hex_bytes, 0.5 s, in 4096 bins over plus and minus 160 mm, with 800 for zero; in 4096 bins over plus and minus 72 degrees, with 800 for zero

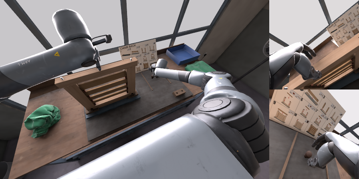R 183 635 645, 2 100 2, -7 -1 100, 44, tips 17 16 123, 26 77 125, 6 77 125, -13 40 66. L -190 301 376, 1 100 1, 39 0 -92, 56, tips 17 -10 124, 27 -82 125, 6 -83 125, -16 -83 121. Base. Head -24 55. Camera 743, 0 82 57, 100 0 0

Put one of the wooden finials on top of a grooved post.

77E8EC8BF81B82080B8BD8008008008008008008008008008008008008008008008008008006BC800800800800800800800800800800800800800800800800800
